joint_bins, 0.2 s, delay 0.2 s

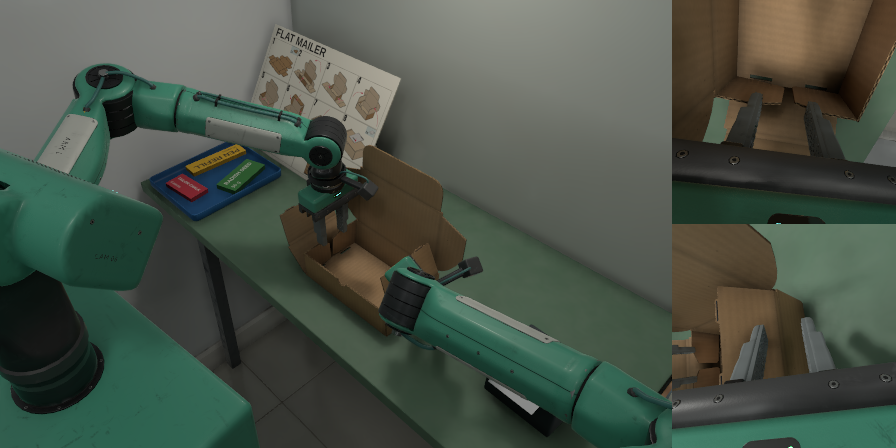R joints 93 39 -102 124 -143 63 -61, 593 -62 93, 70 30 -65, -9 -86 -49, 34. L joints 104 36 -109 96 99 -76 -39, 619 174 71, 4 -1 -100, -99 11 -4, 42. Torso joints 519. Base. Camera -17 -411 826, 57 51 -65, 65 -76 -3

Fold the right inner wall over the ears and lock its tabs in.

134 112 120 118 139 144 115 79 129 127 126 128 129 129 128 102 128 128 128 128
